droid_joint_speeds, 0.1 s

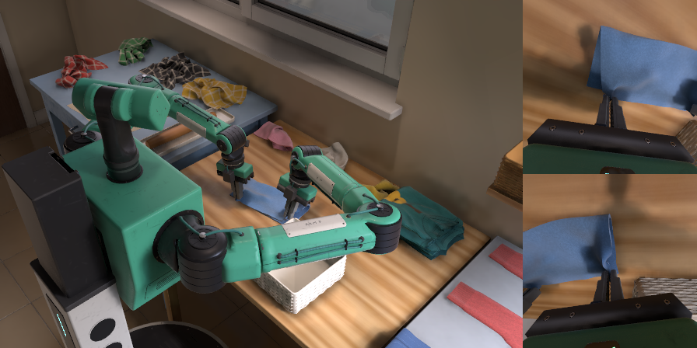R joints 88 30 -98 101 -79 82 -118, 518 -78 38, -23 8 -97, 12 -99 -11, 4. L joints 86 39 -96 121 82 -79 97, 466 102 38, 2 -9 -100, 24 -97 9, 4. Torso joints 510. Base. Camera -336 -861 1114, 54 57 -62, 73 -69 0

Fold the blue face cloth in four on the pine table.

[0.01, 0.00, 0.01, 0.00, 0.01, 0.01, 0.00, 0.97, -0.01, 0.15, 0.05, 0.01, 0.01, 0.11, -0.34, 0.95, 0.000, 0.000, 0.000, 0.00]
